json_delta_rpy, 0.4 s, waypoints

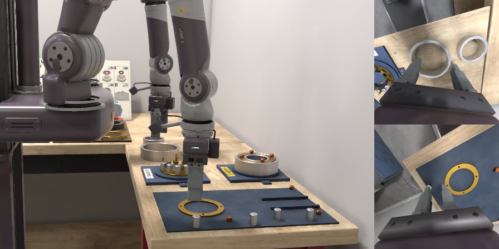R 309 -321 72, 1 1 -100, 27 96 1, 28. L 309 236 81, 0 0 -100, 41 91 0, 73. Base. Camera 108 -1194 390, 20 96 -19, 98 -19 4

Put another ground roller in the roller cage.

{"right": {"position": {"x": -4.3, "y": -27.7, "z": -21.8}, "rotation": {"roll": -0.8, "pitch": 0.1, "yaw": 0.9}}, "left": {"position": {"x": 0.1, "y": 0.1, "z": 0.0}}, "base": {"forward": -0.1, "left": 0.1, "turn_left": 0.0}}
